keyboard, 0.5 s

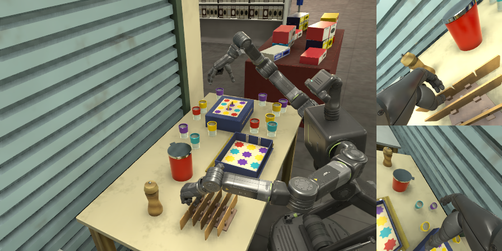R 129 580 1362, 0 100 0, -100 0 -1, 96, tips 15 -12 123, 23 106 124, 6 106 125, -10 40 66, -21 39 60. L -54 903 845, -5 100 3, 87 5 -49, 10, tips 15 -34 124, 23 -59 126, 6 -60 125, -10 -40 66, -22 -39 59. Base. Camera 970, -4 52 85, 100 8 0

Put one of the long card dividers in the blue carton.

L> f5 x3 thumb 0 -3 0 index 0 3 0 middle 0 3 0
